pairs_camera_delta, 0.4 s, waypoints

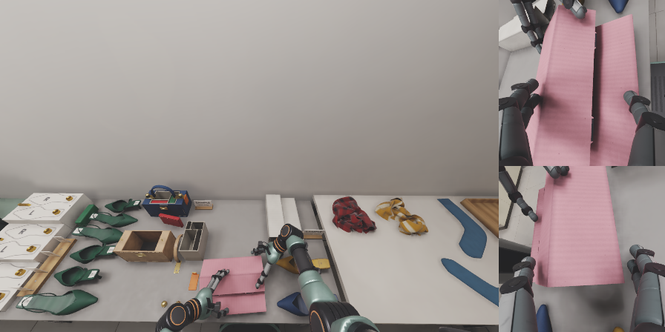R 33 455 748, -60 74 30, -6 -41 91, 126, tips 0 -76 146, 12 74 146, -12 74 147. L -99 511 680, 55 21 81, 8 95 -30, 120, tips 0 69 146, 12 -68 147, -12 -68 147. Base. Head 0 43. Camera 925, 0 -73 -68

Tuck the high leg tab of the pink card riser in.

R: position x=-1 y=-1 z=+1 grip=-4 thumb thumb_x=+0 thumb_y=+9 thumb_z=+0 index index_x=+0 index_y=-9 index_z=+0 middle middle_x=+0 middle_y=-8 middle_z=+0 | L: position x=+0 y=+8 z=+5 rotation rx=+2.0 ry=-0.3 rz=+0.8 grip=+6 thumb thumb_x=+0 thumb_y=+12 thumb_z=-4 index index_x=+0 index_y=+0 index_z=+0 middle middle_x=+0 middle_y=+3 middle_z=+1 | base forward=+0 left=+0 turn_left=+0.0 | head pan=-0.1 tilt=+0.1
